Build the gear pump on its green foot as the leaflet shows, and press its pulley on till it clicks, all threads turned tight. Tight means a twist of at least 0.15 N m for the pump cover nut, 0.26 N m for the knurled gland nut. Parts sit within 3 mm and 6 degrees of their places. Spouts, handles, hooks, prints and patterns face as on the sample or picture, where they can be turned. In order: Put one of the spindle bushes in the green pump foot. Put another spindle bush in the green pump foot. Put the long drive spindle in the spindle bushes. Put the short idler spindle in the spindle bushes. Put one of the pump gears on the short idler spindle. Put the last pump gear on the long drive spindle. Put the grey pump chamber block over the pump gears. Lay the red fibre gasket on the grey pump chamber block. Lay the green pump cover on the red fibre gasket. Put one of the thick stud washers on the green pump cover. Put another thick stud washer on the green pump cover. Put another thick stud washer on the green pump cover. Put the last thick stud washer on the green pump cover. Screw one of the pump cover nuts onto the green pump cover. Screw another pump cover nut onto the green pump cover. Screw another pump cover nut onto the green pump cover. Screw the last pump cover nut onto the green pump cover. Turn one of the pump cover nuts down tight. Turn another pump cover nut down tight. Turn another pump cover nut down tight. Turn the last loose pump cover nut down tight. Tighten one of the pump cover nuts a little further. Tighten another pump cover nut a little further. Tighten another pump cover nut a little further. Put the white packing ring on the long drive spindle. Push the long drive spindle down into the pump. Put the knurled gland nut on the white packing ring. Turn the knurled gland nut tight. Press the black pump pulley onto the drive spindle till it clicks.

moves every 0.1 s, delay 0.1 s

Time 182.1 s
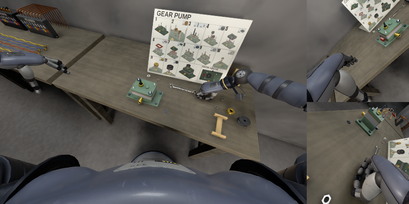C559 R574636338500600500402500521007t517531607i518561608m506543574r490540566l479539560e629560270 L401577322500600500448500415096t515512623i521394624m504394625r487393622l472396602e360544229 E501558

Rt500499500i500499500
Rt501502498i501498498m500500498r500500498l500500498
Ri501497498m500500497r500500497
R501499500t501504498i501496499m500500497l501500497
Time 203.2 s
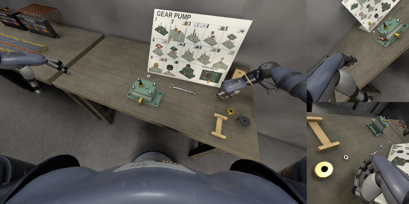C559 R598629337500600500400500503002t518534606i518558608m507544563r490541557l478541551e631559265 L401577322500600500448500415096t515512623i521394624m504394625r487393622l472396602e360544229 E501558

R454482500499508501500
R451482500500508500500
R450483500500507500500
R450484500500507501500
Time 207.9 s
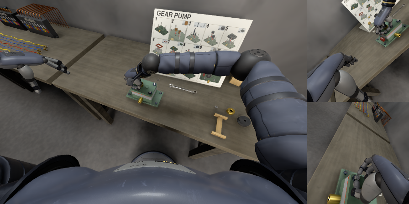C559 R472611343496600500420497560013t517527607i517566608m507544566r490542558l478541552e573553315 L401577322500600500448500415096t515512623i521394624m504394625r487393622l472396602e360544229 E501558

R509476496500494500500m500500506r500499503l501498504e511486498
R521474493500489500500m500500506r500500502l501499504e523484495
R537483489500487500500r500500502l501499504
R547493485500487500500r500500502
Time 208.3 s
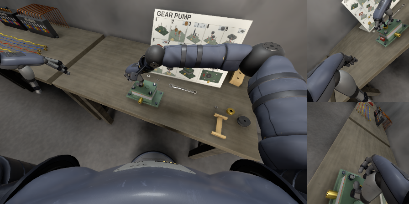C559 R478602341496600500414497551013t517527606i518567607m507544572r490541561l479539557e583548312 L401577322500600500448500415096t515512623i521394624m504394625r487393622l472396602e360544229 E501558

R552502482500488499500r500500502
R553506482500489499500m499500501r500500502l500500501
R552509484499490499500r500500502e545504472
R552510487499490499500r500500502e543504469
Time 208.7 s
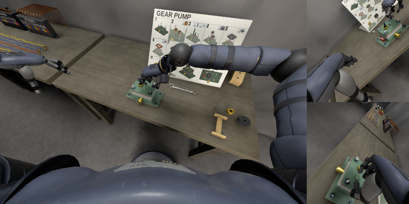C559 R500603333497600500407497536013t517527606i518567607m506544574r490541564l479539559e603549302 L401577322500600500448500415096t515512623i521394624m504394625r487393622l472396602e360544229 E501558

R553511491500489499500e538506468
R554511493500488499500e534508467
R554511496499487499500e529509468
R554512499500487499500r500499501e525508469
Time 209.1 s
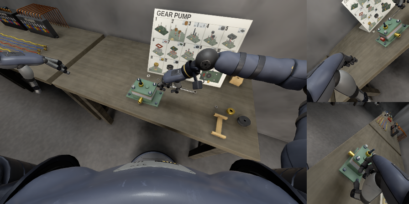C559 R526609329498600499402498517013t517527606i518567607m506544574r490541565l479539560e618553287 L401577322500600500448500415096t515512623i521394624m504394625r487393622l472396602e360544229 E501558

R554512499500487499500e521507471
R554511497500488499500e519503472
R554510496500488499500
R554509495500489499500
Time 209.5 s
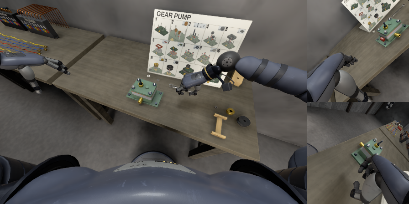C559 R547612328499600499400499502013t517527606i518567607m506544574r490540566l479539560e627554274 L401577322500600500448500415096t515512623i521394624m504394625r487393622l472396602e360544229 E501558

R554508494500489500500
R554509494501489500500
R553511493501489499500
R551513493500488499500e505497488
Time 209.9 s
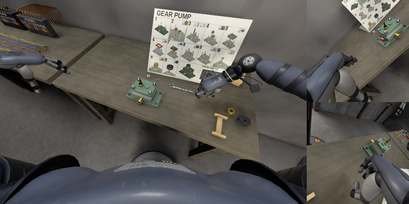C559 R570616326499600500401499485013t517527606i518567607m506544574r490540566l479539560e631555264 L401576322500600500448500415096t515512623i521394624m504394625r487393622l472396602e360544229 E501558

R545519494500486499500
R536523496500486499500
R521525497500490499500
R507521499500495499500
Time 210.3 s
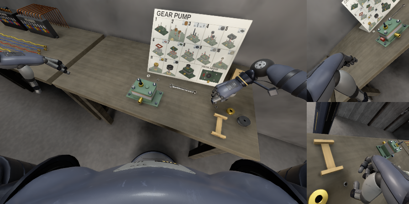C559 R588625323499600499406499467013t517527606i518567607m506544574r490540566l479539560e632556263 L401577322500600500448500415096t515512623i521394624m504394625r487393622l472396602e360544229 E501558

R501512500500498499500
hold
hold
hold
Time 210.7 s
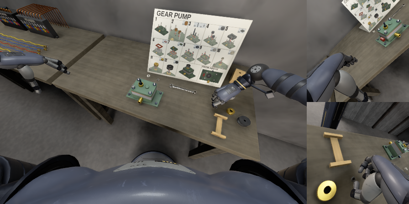C559 R589629323500600499407500464013t517527606i518567607m506544574r490540566l479539560e631558264 L401577322500600500448500415096t515512623i521394624m504394625r487393622l472396602e360544229 E501558

R500504500
R500508500
R499512500500499500500
R499513500
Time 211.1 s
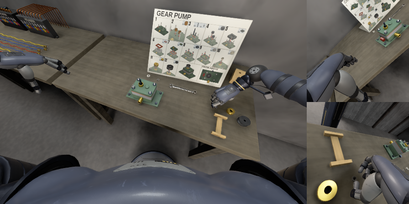C559 R588633323500600500407500463013t517527606i518567607m506544574r490540566l479539560e631559265 L401577322500600500448500415096t515512623i521394624m504394625r487393622l472396602e360544229 E501558

R500511499
R500508500
R500505500
hold
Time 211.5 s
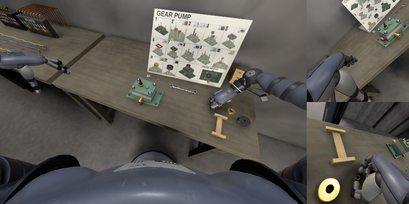C559 R588636323500600500407500463013t517527606i518567607m506544574r490540566l479539560e630560266 L401577322500600500448500415096t515512623i521394624m504394625r487393622l472396602e360544229 E501558

hold
Rt500504500i500497501
Ri500496501
Ri500496501
Rt500502500i500495500
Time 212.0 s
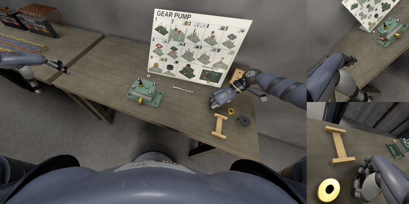C559 R588636323500600500407500463008t518531606i518563608m506544574r490540566l479539560e630560266 L401577322500600500448500415096t515512623i521394624m504394625r487393622l472396602e360544229 E501558

Rt500502500i500495500
Rt500502500i500495500
Rt500502500i501495500
Rt500503500i501495500
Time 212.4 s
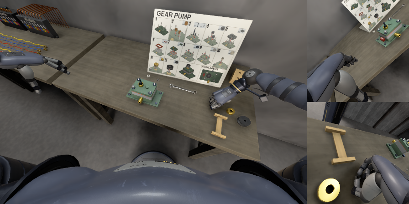C559 R588636323500600499407500463003t517533606i518559608m506544574r490540566l479539560e630560266 L401577322500600500448500415096t515512623i521394624m504394625r487393622l472396602e360544229 E501558

Rt500500499i500499499r500500499
Rt500502498i500497498m500500498r500501498l500501498
Rt501505497i501495497m501500497r500500497l501500497
Rr500500497l501501497
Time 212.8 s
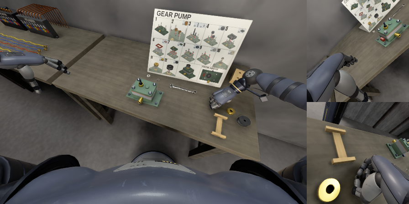C559 R588636323500600500407500463002t518534606i519558607m506544572r490540564l479539557e630560266 L401577322500600500448500415096t515512623i521394624m504394625r487393622l472396602e360544229 E501558

R500500500t501506497i501493497m500500497r500500497l501501497
R500496500m500500497r500500497
R500492500m500500497r500500497l500500498
R500490500m500500497r500500497l500500498
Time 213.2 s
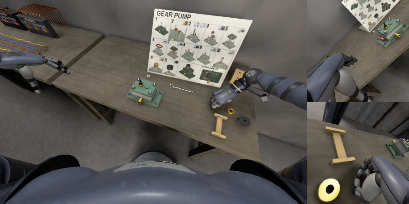C559 R588635323500600499407500463002t518534606i518558608m507544569r490540561l479540555e630559265 L401577322500600500448500415096t515512623i521394624m504394625r487393622l472396602e360544229 E501558

R500490500
R500493500m500500497r500501497l500501498
hold
Rm500500497l500501498
